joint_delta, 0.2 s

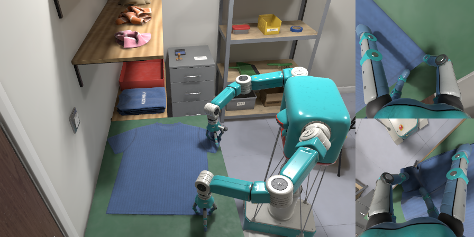R joints 84 13 -78 57 90 -87 45, 491 -8 16, -13 -3 -99, 96 27 -13, 34, tips 0 -25 123, 92 0 112, 0 23 123, -92 0 112. L joints 51 74 -55 78 -94 81 -156, 479 516 17, -1 1 -100, -98 -19 1, 36, tips 0 25 123, 94 0 111, 0 -24 123, -94 0 111. Torso joints 431. Base. Camera 392 1232 1112, 20 -77 -61, -97 -22 -4

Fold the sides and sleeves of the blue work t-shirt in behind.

R506473503437500499464507t500500500i503500497m500507501r496500496 L500499500499500500499499t500500500i503500497m500500500r497500497 B500500500
